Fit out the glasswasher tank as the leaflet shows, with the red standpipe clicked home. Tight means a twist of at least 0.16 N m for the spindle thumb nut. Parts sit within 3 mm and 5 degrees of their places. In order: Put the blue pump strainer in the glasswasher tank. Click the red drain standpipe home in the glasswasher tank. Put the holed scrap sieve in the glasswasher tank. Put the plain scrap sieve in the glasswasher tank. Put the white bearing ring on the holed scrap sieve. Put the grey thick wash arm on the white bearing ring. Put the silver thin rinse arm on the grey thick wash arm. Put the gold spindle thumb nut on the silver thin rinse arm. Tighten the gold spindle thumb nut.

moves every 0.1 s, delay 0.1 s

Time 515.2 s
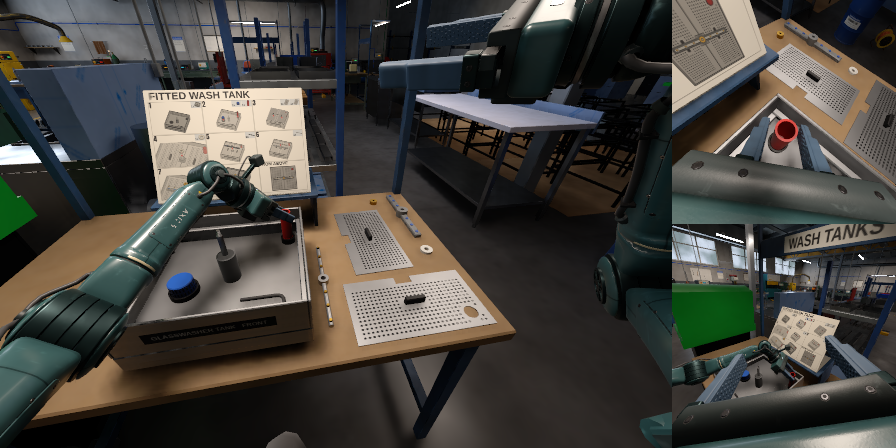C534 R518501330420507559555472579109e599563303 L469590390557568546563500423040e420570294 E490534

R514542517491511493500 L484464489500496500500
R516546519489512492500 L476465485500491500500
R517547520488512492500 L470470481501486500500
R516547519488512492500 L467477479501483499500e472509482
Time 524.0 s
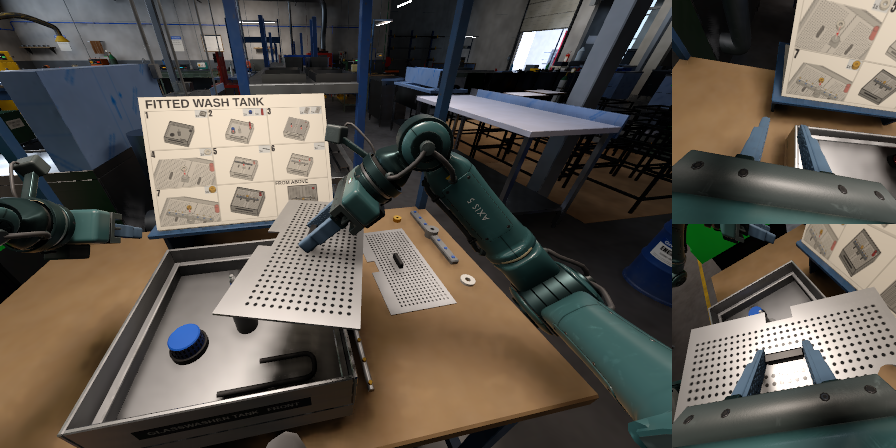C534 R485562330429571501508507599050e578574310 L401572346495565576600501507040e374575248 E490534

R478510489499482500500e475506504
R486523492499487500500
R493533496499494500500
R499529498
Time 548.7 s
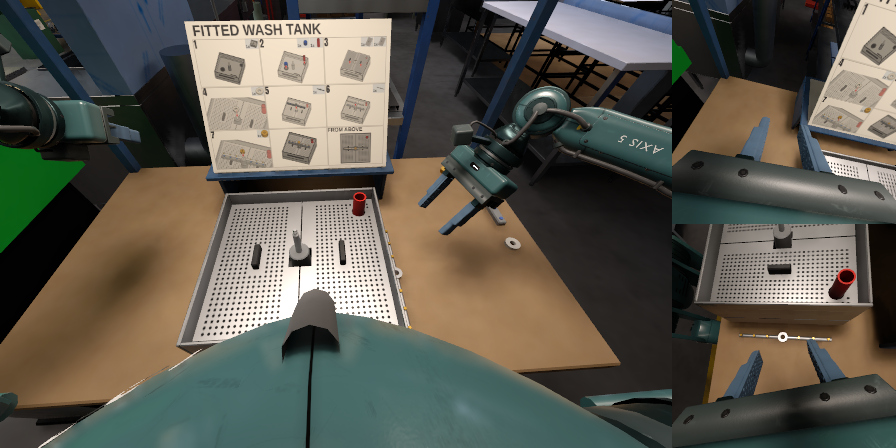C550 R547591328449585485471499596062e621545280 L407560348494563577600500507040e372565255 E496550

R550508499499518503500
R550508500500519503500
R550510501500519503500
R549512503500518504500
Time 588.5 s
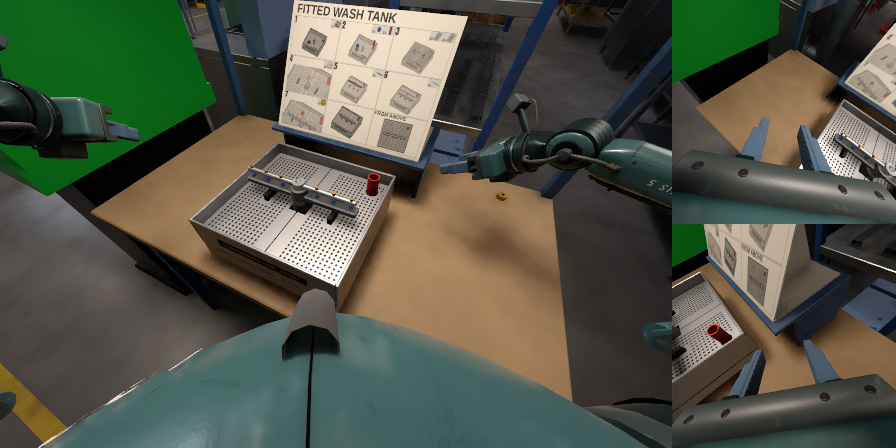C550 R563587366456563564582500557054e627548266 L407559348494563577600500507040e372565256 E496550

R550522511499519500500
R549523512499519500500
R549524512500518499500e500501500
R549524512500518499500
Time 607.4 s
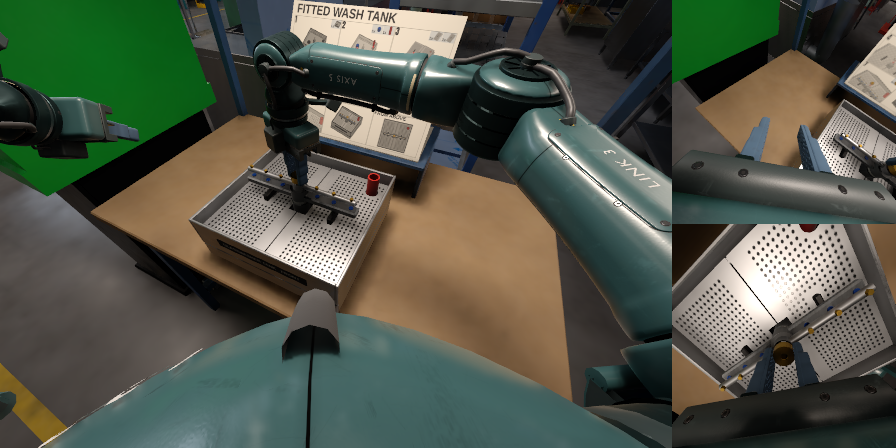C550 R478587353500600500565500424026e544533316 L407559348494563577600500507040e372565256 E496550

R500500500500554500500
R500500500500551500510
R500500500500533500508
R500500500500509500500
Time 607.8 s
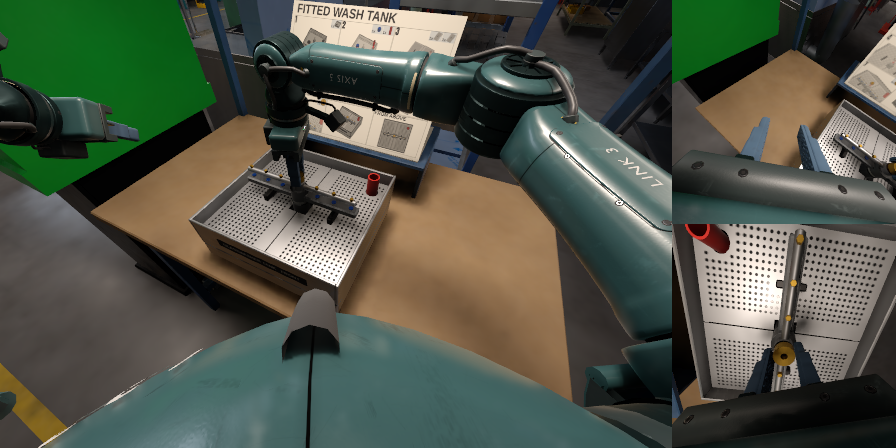C550 R478587353500600500491500400028e544532316 L407559348494563577600500507040e372565256 E496550

R500500500500480500500
R500500500500457500500
R500500500500447500500
R500500500500445500500
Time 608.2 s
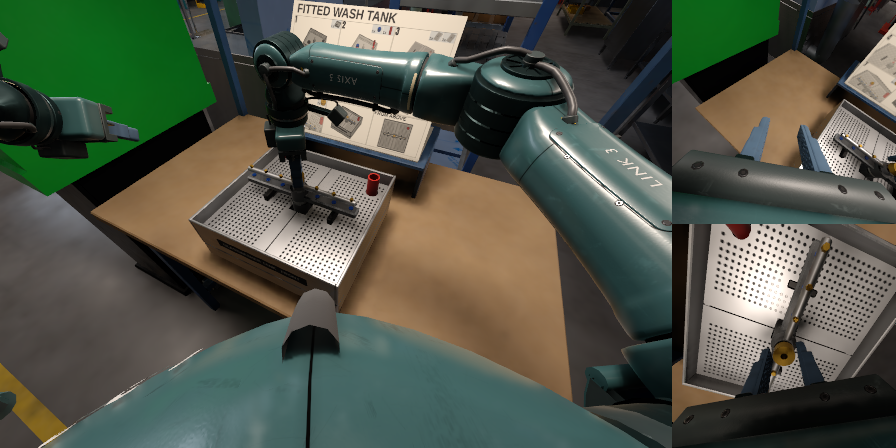C550 R478587353500600500523500403034e544533316 L407559348494563577600500507040e372565256 E496550

R500501500500445500500
R500501500500445500500
R500500500500445500500
R500500500500445500500
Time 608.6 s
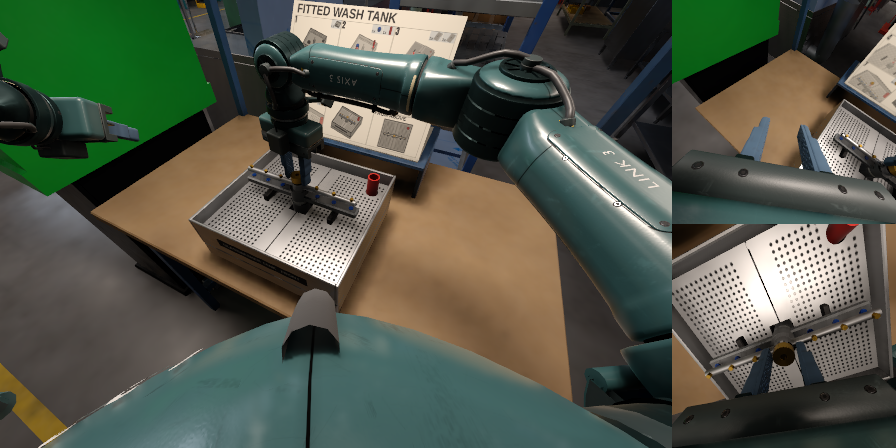C550 R478587353500600500582500443034e544533316 L407559348494563577600500507040e372565256 E496550

R500500500500445500500
R500500500500445500500
R500500500500445501500
R500500500500446501500
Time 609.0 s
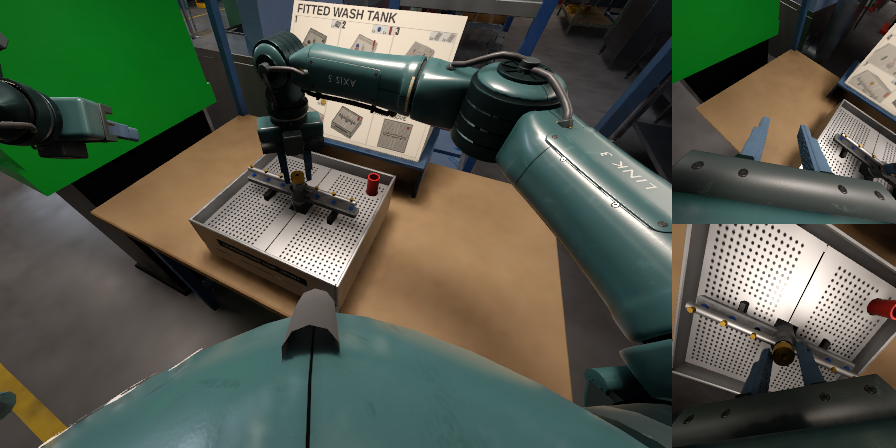C550 R478587353500600499597500522034e544534316 L407559348494563577600500507040e372565256 E496550

R500500500501446500500
R500500500501445500500
R500500500500445500500
R500500500500445500500
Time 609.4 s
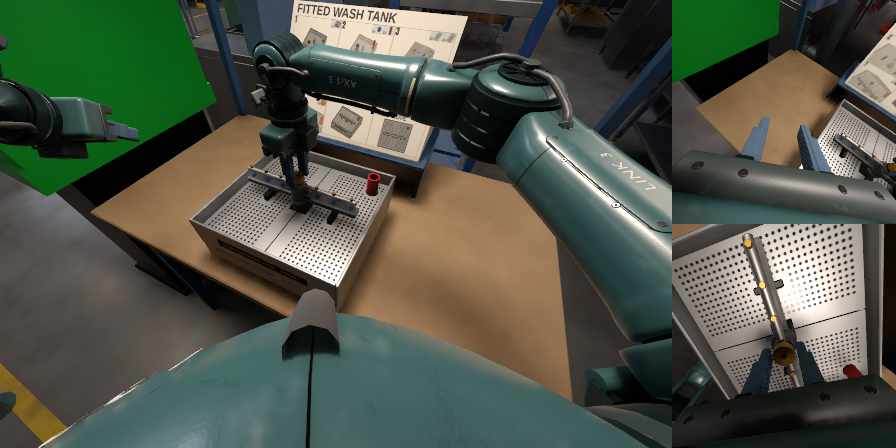C550 R478587353500600500540500592034e544534316 L407559348494563577600500507040e372565256 E496550

R500500500500445500500
R500500500500445500500
R500500500500445500500
R500500500500445500500
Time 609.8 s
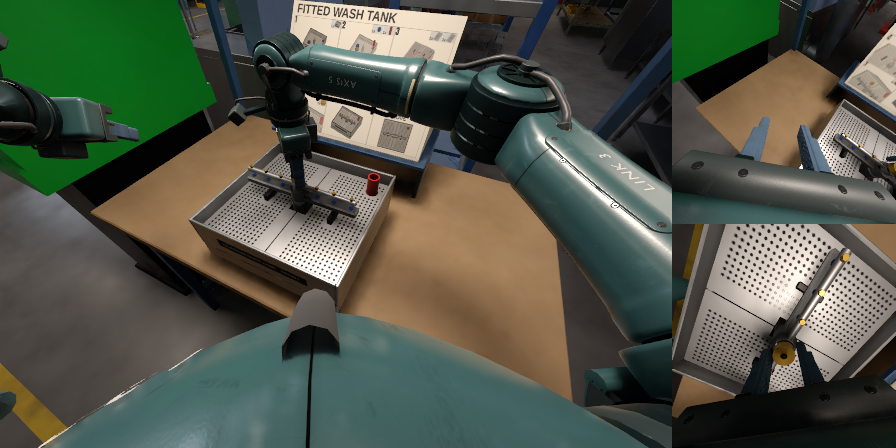C550 R478587353500600500459500591034e544535316 L407559348494563577600500507040e372565256 E496550

R500500500500445500500
R500500500500446500500
R500500500500445500500
R500500500500445500500
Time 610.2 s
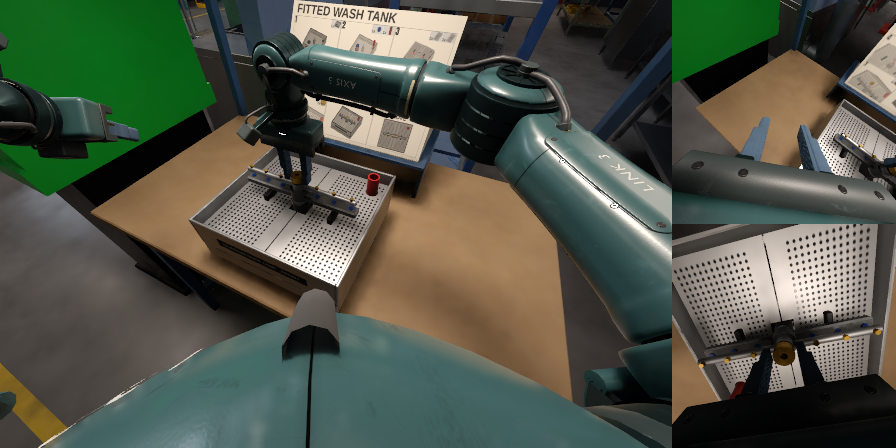C550 R478587353500600500405500532034e544535317 L407559348494563577600500507040e372565256 E496550

R500500500500445500500
R500500500500445500500
R500500500500445500500
R500500500500450500500
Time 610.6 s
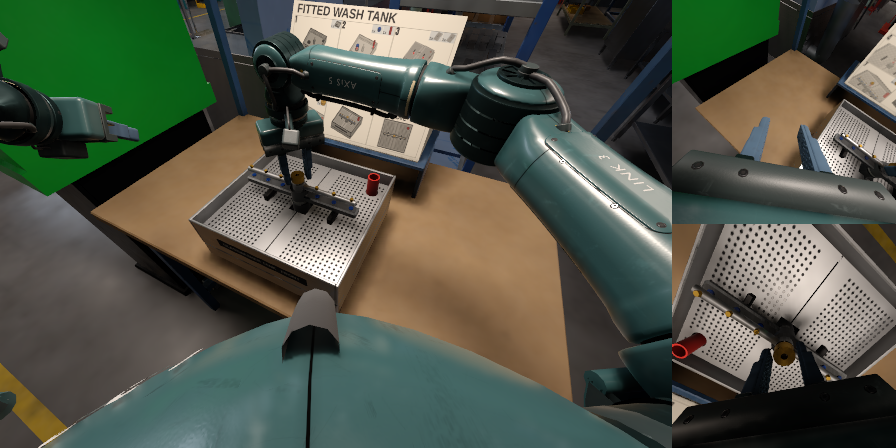C550 R478587353500600500413500451034e544535317 L407559348494563577600500507040e372565256 E496550

R500500500500468500500
hold
hold
hold
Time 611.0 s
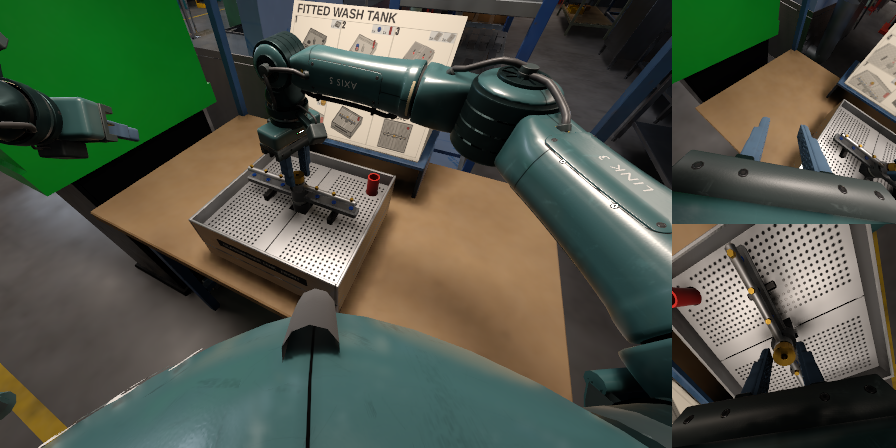C550 R478587353500600500437500422034e544535317 L407559348494563577600500507040e372565256 E496550

R500500500500501500486
R500500499500505500500
R500500499500524500500
R500500500500544500500
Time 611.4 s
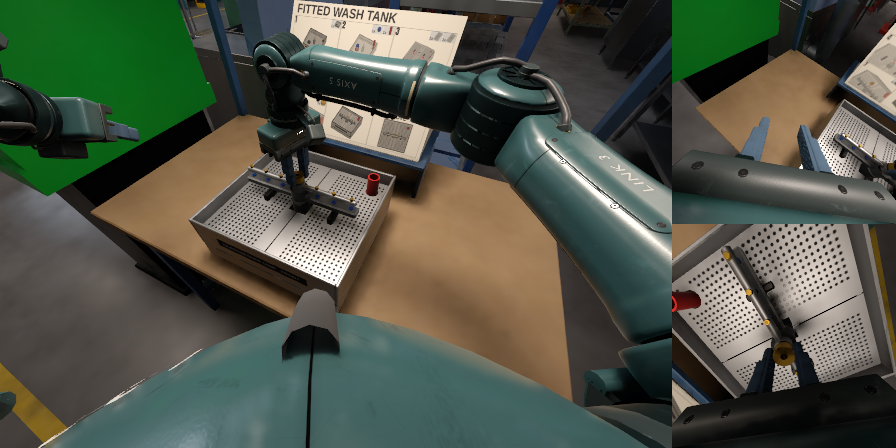C550 R478587353500600500431500427026e545535316 L407559348494563577600500507040e372565256 E496550

R500500500500553500500
R500500500500554500500
R500500500500555500490
R500500500500555500500
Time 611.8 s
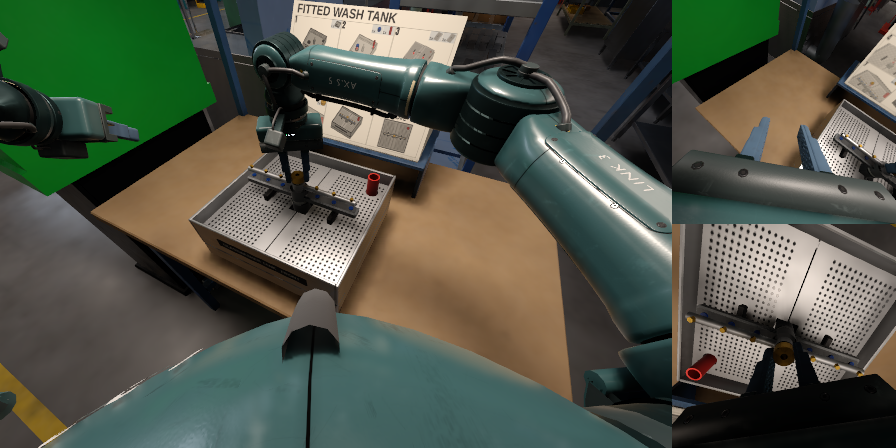C550 R478587353500600500400500497026e544535317 L407559348494563577600500507040e372565256 E496550

R500500500500555500500
R500500500500554500500
R501500500500555500500
R501500500500555500500
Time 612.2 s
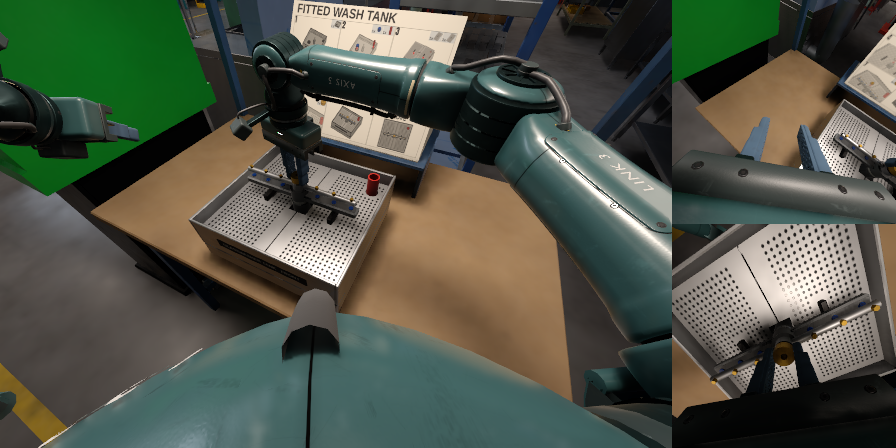C550 R478587353500600500430500572026e544535316 L407559348494563577600500507040e372565256 E496550

R501500500500555500500
R501500499500554500500
R501500499500554500500
R501500499500555500500
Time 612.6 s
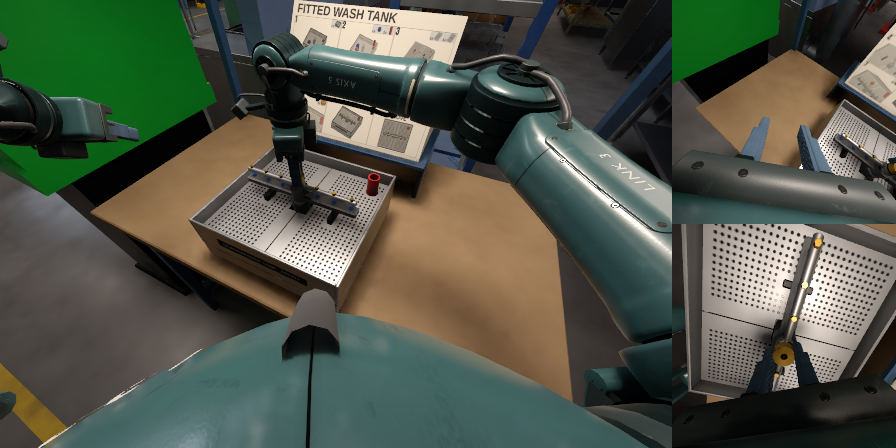C550 R478587353500600500505500600026e544534316 L407559348494563577600500507040e372565256 E496550

R501500499500555500500
R500500499500555500500
R500500499500554500500
R500500499500554500500
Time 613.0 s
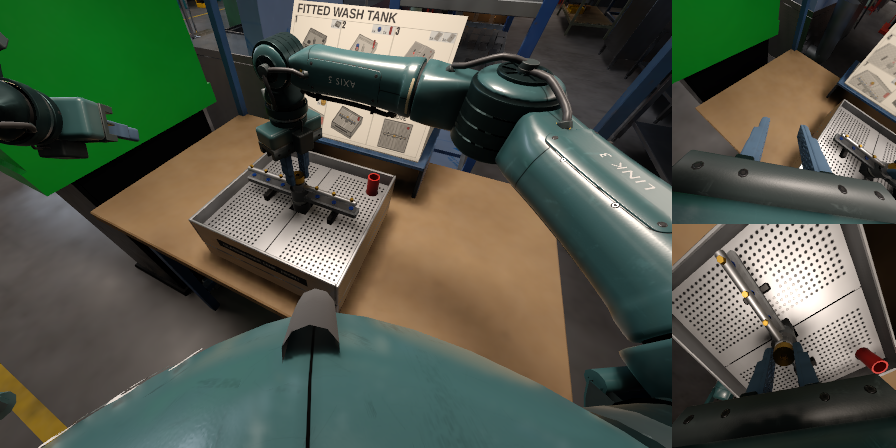C550 R478587353500600500577500563026e544534316 L407559348494563577600500507040e372565256 E496550

R500500499500555500500
R500500499500555500500
R500500499500555500500
R500500499500555500500
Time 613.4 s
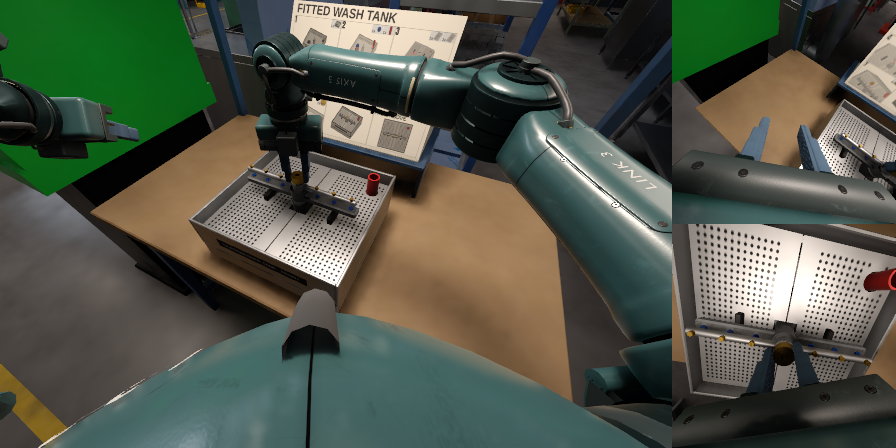C550 R478587353500600500599500486026e544534316 L407559348494563577600500507040e372565256 E496550

R500500499500554500500
R500500499500554500500
R500500499500555500500
R500500499500555500500e502495499
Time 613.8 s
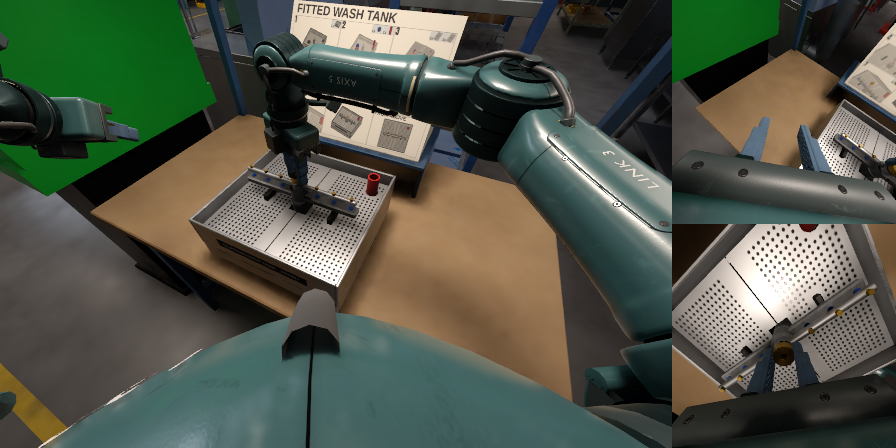C550 R478587353500600500557500418026e544533316 L407559348494563577600500507040e372565256 E496550

R500500499500555500500
R500500499500550500510
R500500499500532500508
R500500500500509500500
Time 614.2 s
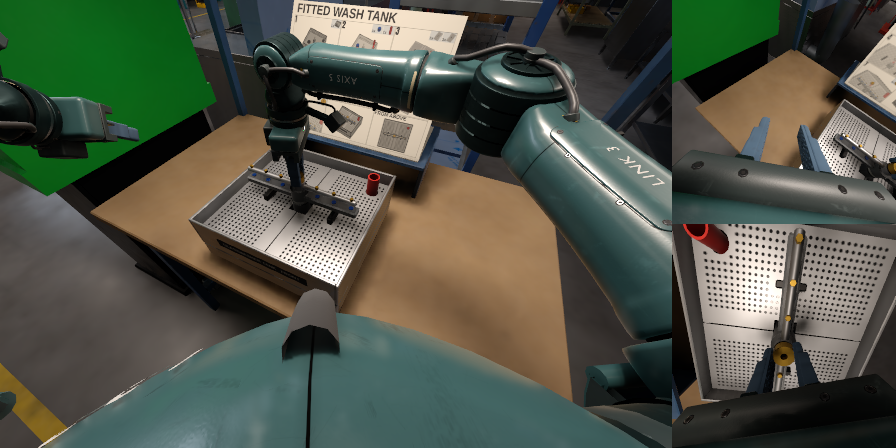C550 R478587352500600500485500401030e544532316 L407559348494563577600500507040e372565256 E496550

R500500501500481500500
R500500500500457500500
R500500500500447500500
R500500500500445500500
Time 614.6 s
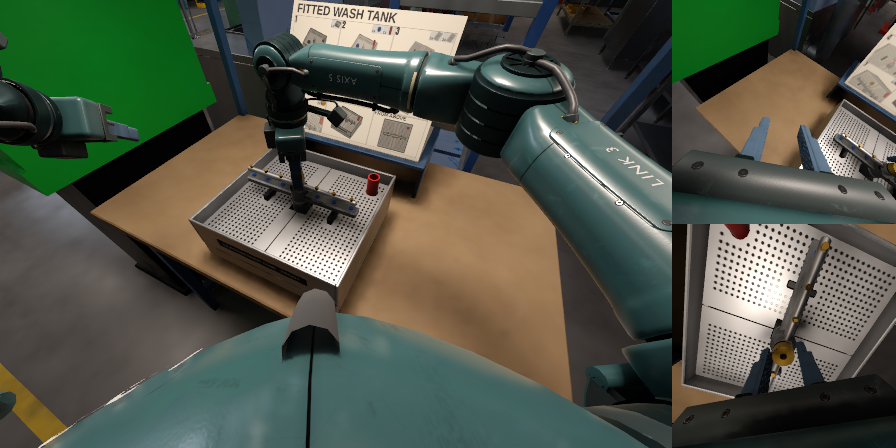C550 R478587352500600500523500403034e544532316 L407559348494563577600500507040e372565256 E496550

R500500500500445500500
R500500500500445500500
R500500500500445500500
R500500500500445500500
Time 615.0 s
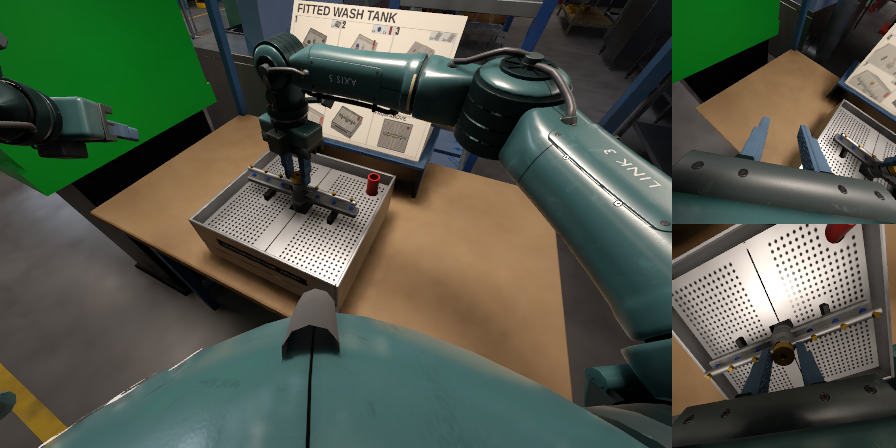C550 R478587353500600500587500451034e544533316 L407559348494563577600500507040e372565256 E496550

R500500500500445500500
R500500500500445500500
R500500500500445500500
R500500500500445500500
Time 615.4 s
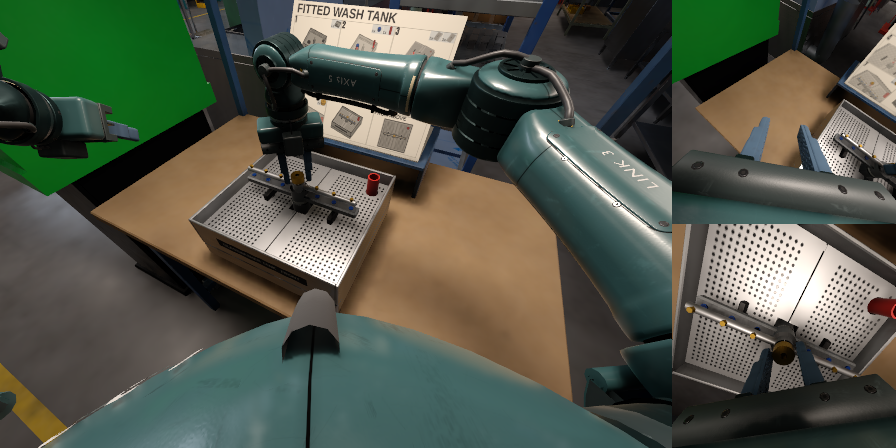C550 R478587353500600500598500522034e544533316 L407559348494563577600500507040e372565256 E496550

R500500500500446501500
R500500500500445501500
R500500500500445500500
R500500500500445500500
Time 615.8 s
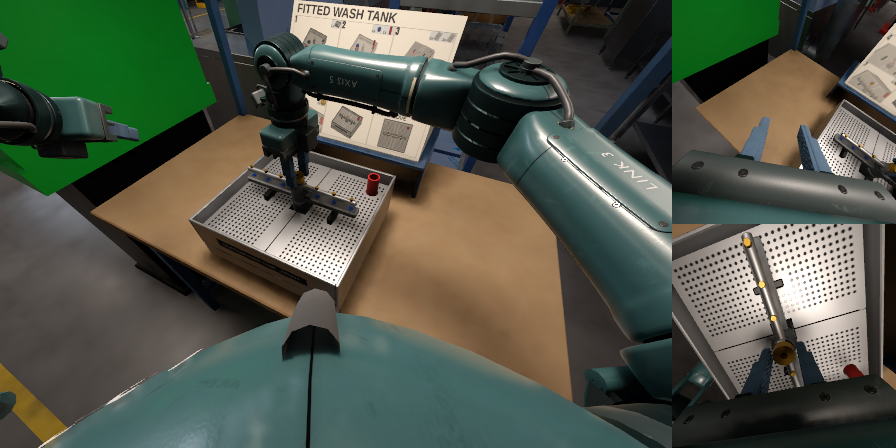C550 R478587353500600500540500591034e544534316 L407559348494563577600500507040e372565256 E496550

R500500500500445500500
R500500500500446500500
R500500500500446500500
R500500500500445500500
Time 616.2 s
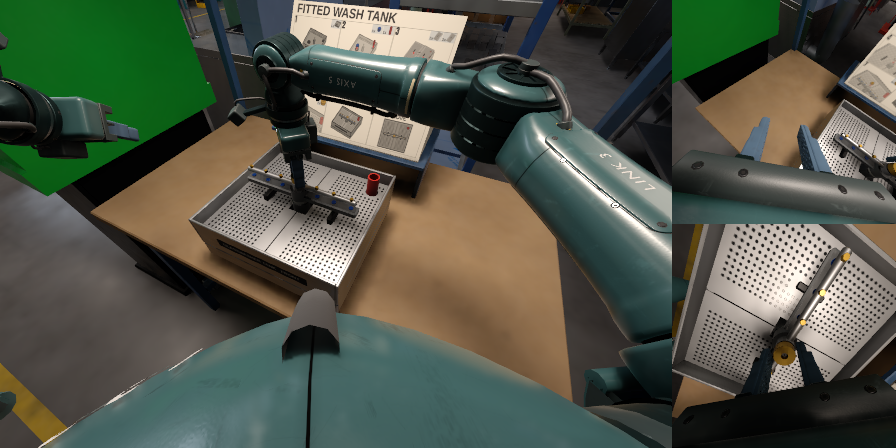C550 R478587352500600500460500592034e544534316 L407559348494563577600500507040e372565256 E496550

R500500500500445500500
R500500500500445500500
R500500500500445500500
R500500500500445500500
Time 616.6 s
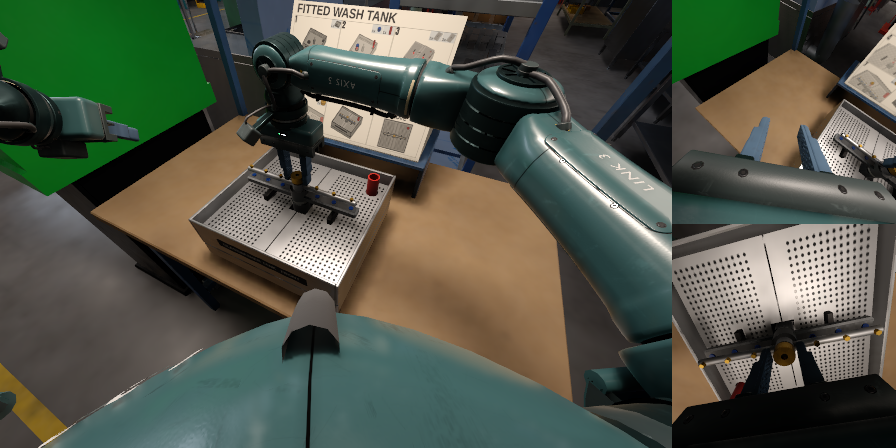C550 R478587352500600500405500532034e544535316 L407559348494563577600500507040e372565256 E496550

R500500500500445500500
R500500500500445500500
R500500500500446500500
R500500500500449500500
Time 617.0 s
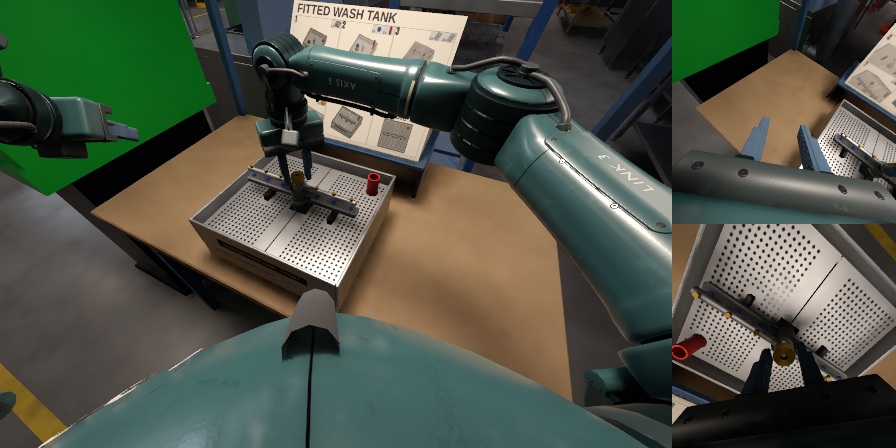C550 R478587353500600500412500452034e544535317 L407559348494563577600500507040e372565256 E496550

R500500500500468500500
R500500500500489500500
hold
hold
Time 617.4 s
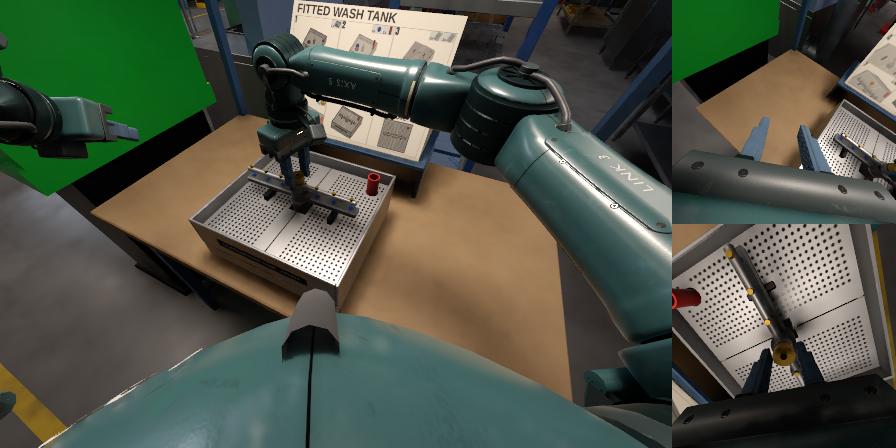C550 R478587353500600500437500422034e544535317 L407559348494563577600500507040e372565256 E496550

R500500500500501500486
R501500500500506500500
R501500500500524500500
R500500500500544500500
R500500501500553500500
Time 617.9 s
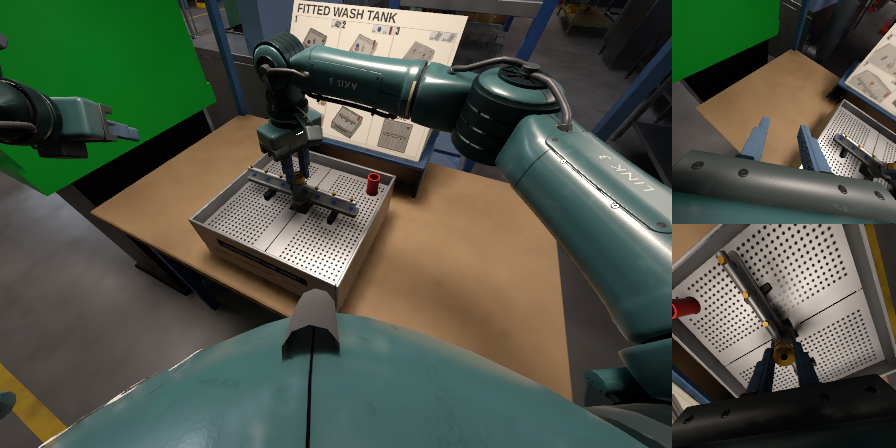C550 R478587352500600500425500434026e545535317 L407559348494563577600500507040e372565256 E496550

R501500501500554500500
R501500501500555500492
R501500501500555500500
R501500501500555500500
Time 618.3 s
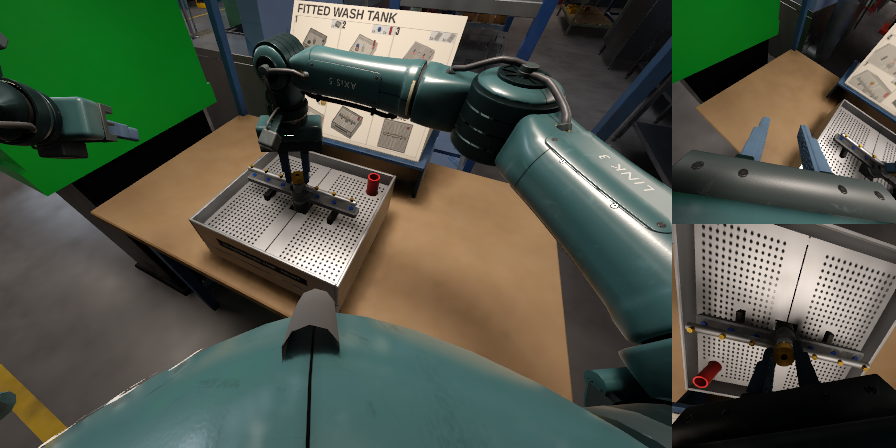C550 R478587352500600500400500508026e544535317 L407559348494563577600500507040e372565256 E496550

R501500501500554500500
R502500501500554500500
R502500500500555500500
R502500500500555500500
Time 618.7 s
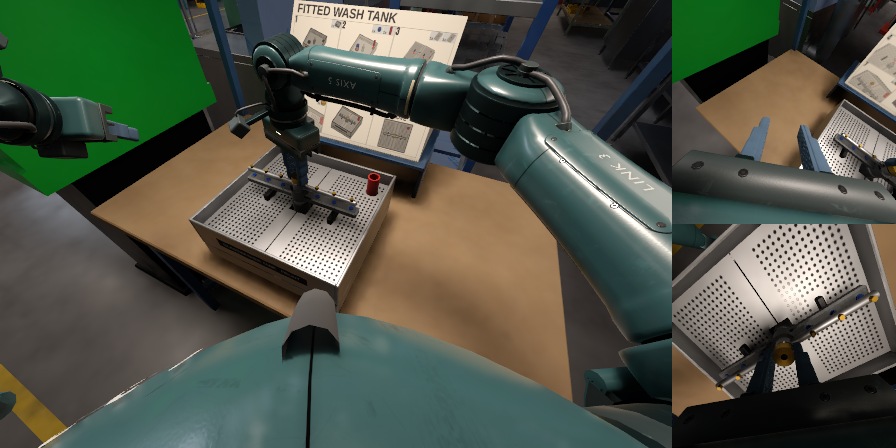C550 R478587353500600500430500572026e544535317 L407559348494563577600500507040e372565256 E496550

R502500500500555500500
R502500500500555500500
R502500500500555500500
R502500500500554500500
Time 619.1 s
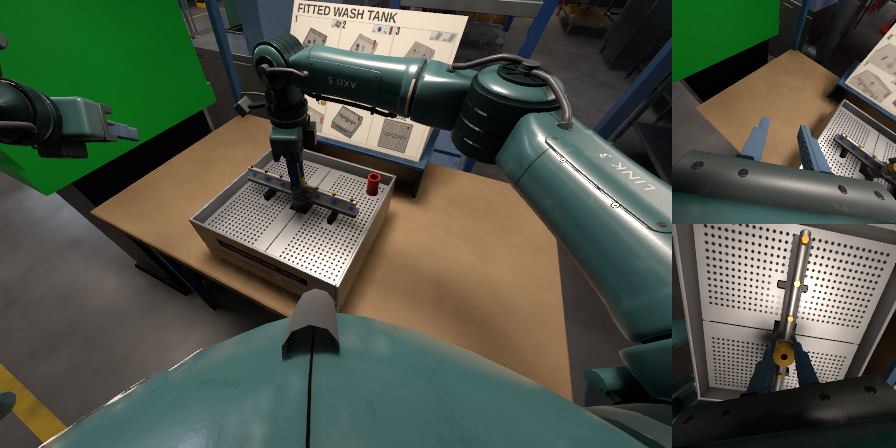C550 R478587353500600500506500600026e544534316 L407559348494563577600500507040e372565256 E496550

R502500499500554500500
R502500499500555500500
R502500499499555500500
R502500499499554500500
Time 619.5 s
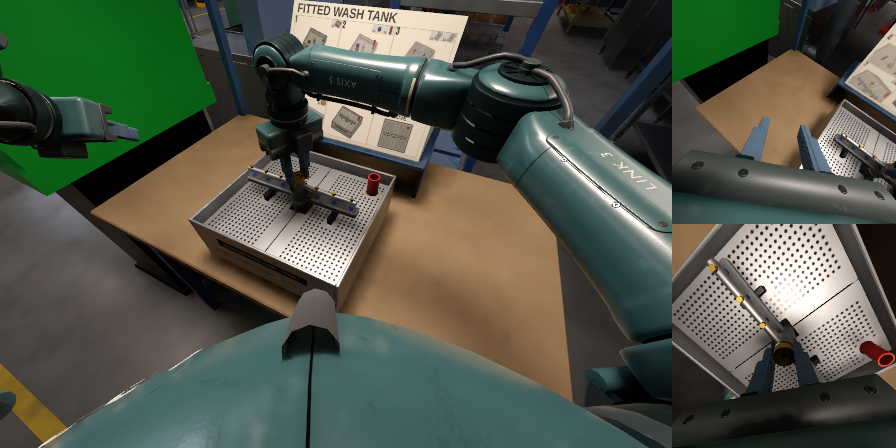C550 R478587353500600500577500564026e545534316 L407559348494563577600500507040e372565256 E496550

R501500499499554500500
R501500499499554500500
R501500499499555500500
R501500499499555500500
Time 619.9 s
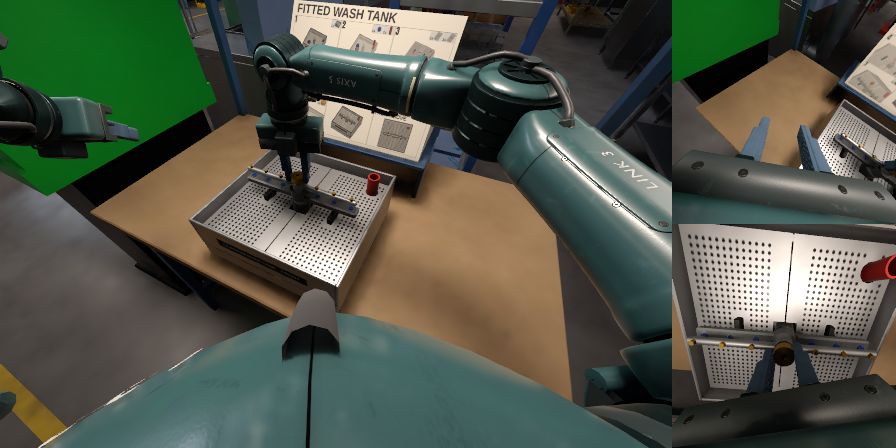C550 R478587353500600500597500477026e544534316 L407559348494563577600500507040e372565256 E496550

R501500499500555500500
R501500499500554500500
R500500499500554501500
R500500499500555500500
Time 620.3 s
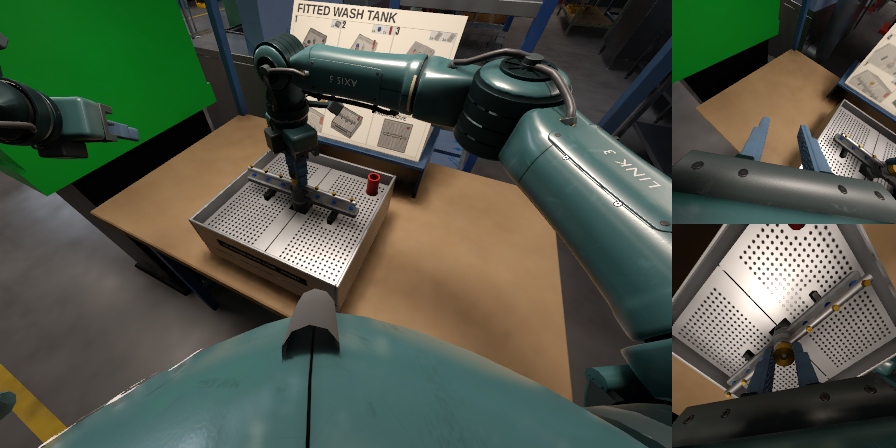C550 R478587353500600500549500413026e545533316 L407559348494563577600500507040e372565256 E496550

R500500500500551500510
R500500500500533501508
R500500500500509501500
R500500500500480500500
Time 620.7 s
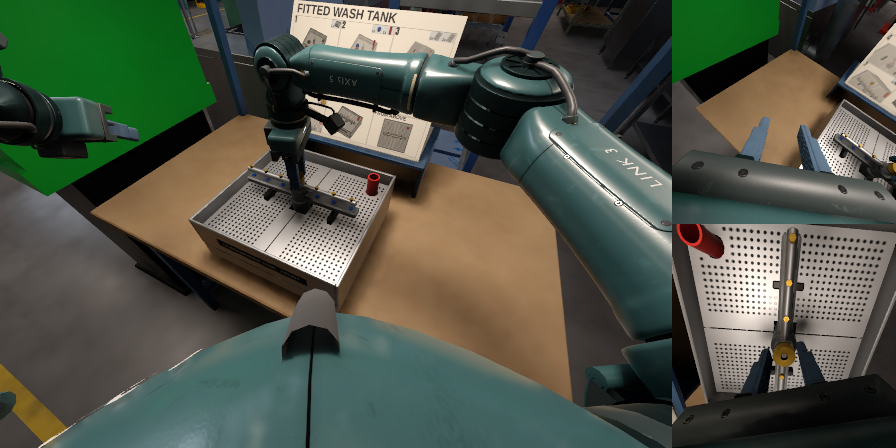C550 R478587353500600500482500402034e545533316 L407559348494563577600500507040e372565256 E496550

R500500500500457500500
R499499500500447500500
R500499500500445500500
R500500499500445500500
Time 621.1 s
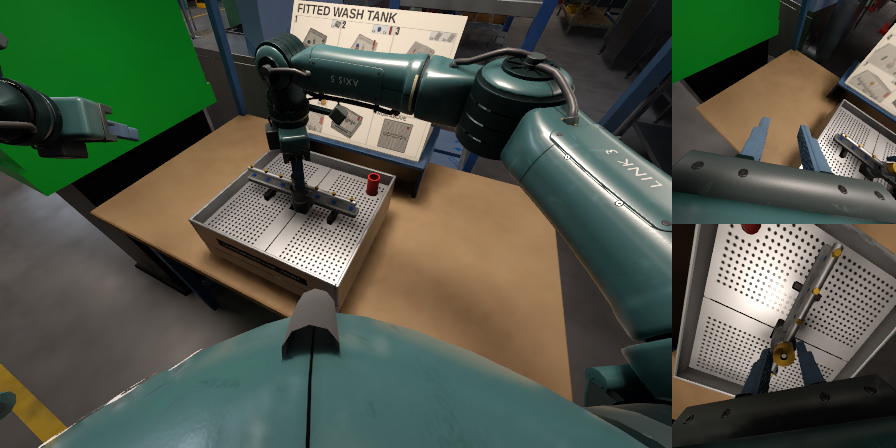C550 R478587353499600500523500403034e545533316 L407559348494563577600500507040e372565256 E496550

R500501500500445500500
R500500500501445500500
R500500500501445500500
R500500500500445500500
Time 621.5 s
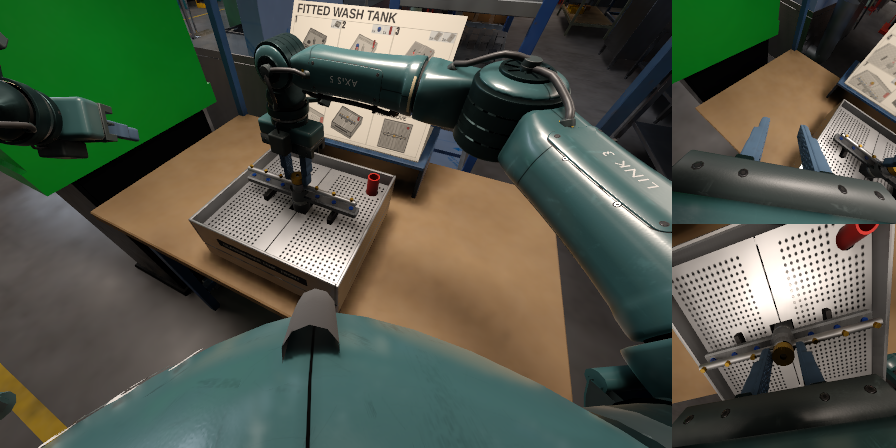C550 R478587352500600500592500461034e545534316 L407559348494563577600500507040e372565256 E496550

R500500500500445500500
R500500500500446500500
R500500500500446500500
R500500500500445500500
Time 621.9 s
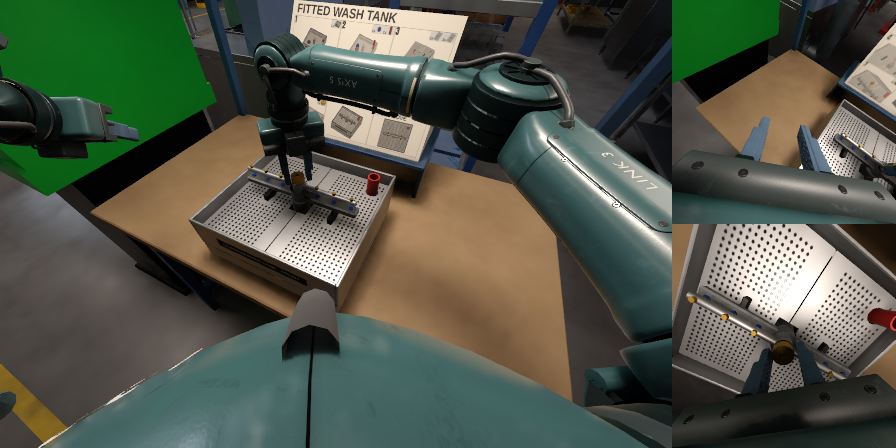C550 R478587353500600500591500541034e544534316 L407559348494563577600500507040e372565256 E496550

R500500500500445500500
R500500500500445500500
R500500500500445500500
R500500500500445500500
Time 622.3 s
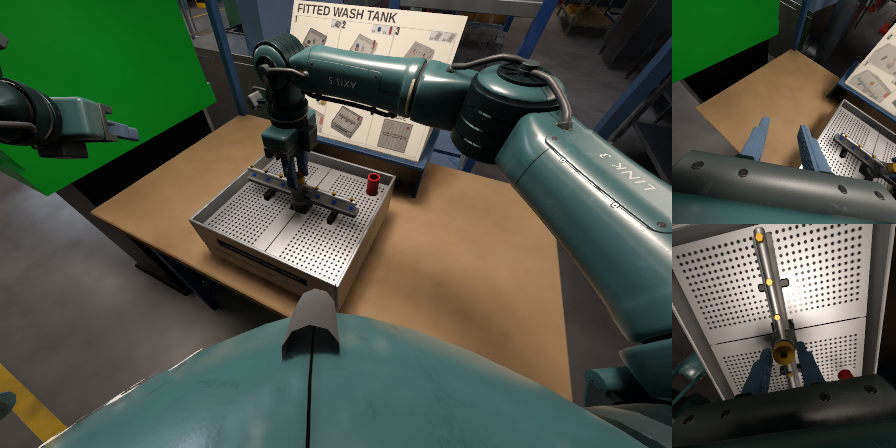C550 R478587353500600500531500595034e544534316 L407559348494563577600500507040e372565256 E496550

R500499500500445500500
R500499500500445500500
R500500500500445500500
R501500500500446500500
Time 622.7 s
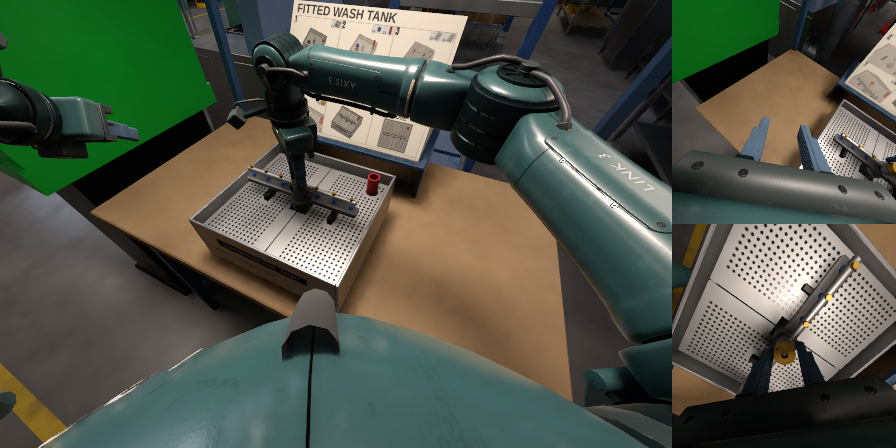C550 R478587352501600500450500587034e544535316 L407559348494563577600500507040e372565256 E496550

R501500501500446501500
R500500501500445500500
R499500500500445500500
R499500499500445500500
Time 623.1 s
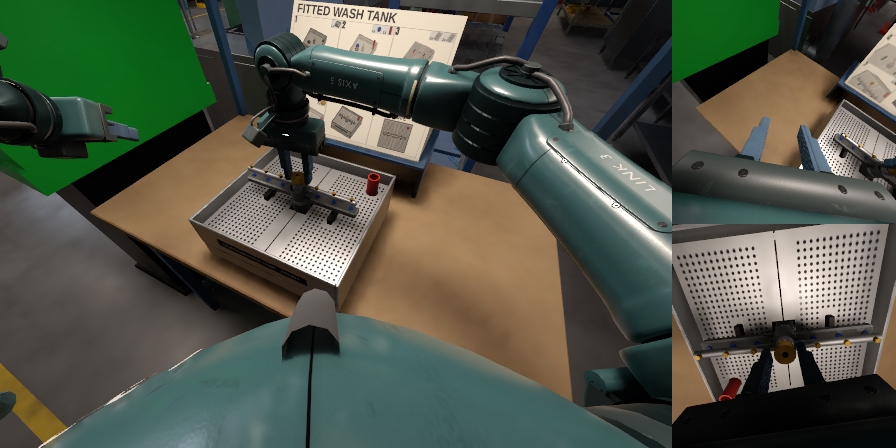C550 R478587353500600500405500532034e545535317 L407559348494563577600500507040e372565256 E496550

R500500500500445500500
R500500500500445500500
R500500500500449500500
R500500500500469500500
